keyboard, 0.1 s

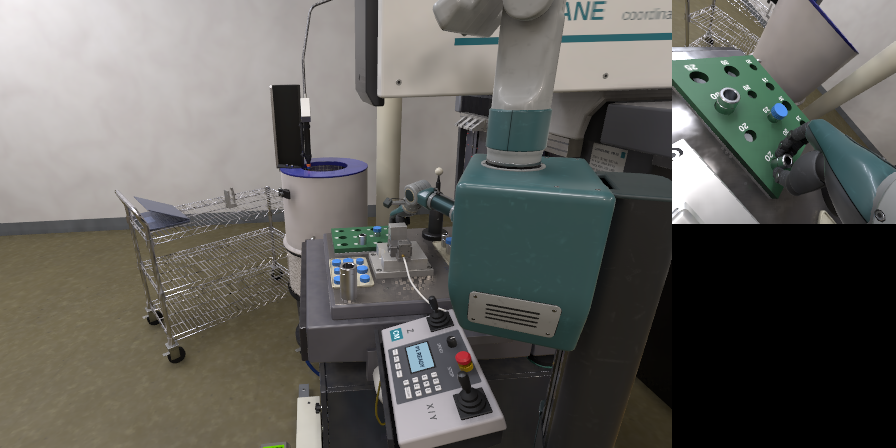R 213 561 1316, 2 100 1, -33 0 94, 12, tips 15 34 124, 24 61 125, 6 62 124, -10 43 56, -22 41 51. Base. Camera 610, -1 36 93, 100 3 0

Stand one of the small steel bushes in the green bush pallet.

> f3 x12
